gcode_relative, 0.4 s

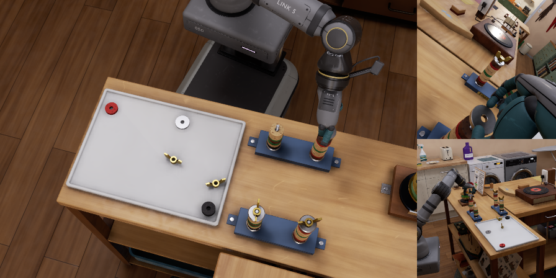R 426 404 151, 0 16 -99, 99 10 2, 18, tips 14 18 91, 14 60 92, 5 38 53. Base. Camera 920 394 1107, -35 -20 -92, -45 89 -2

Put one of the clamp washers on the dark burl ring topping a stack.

G91 G1 X-0.5 Y-0.1 Z-19.3 A0.0 B0.0 C0.0 S16.9
M100 (thumb) -0.2 -6.1 2.0
M100 (index) -0.2 6.0 2.1
